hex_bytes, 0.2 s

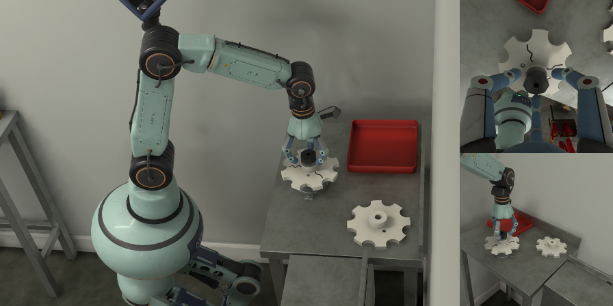R -3 1320 1433, -1 100 0, -24 -1 -97, 58, tips 0 -37 146, 32 19 147, -32 19 147. Camera 1425, -11 66 74, 99 16 0

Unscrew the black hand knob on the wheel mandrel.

80080080080A7F79AB96B800800800800800800800800800
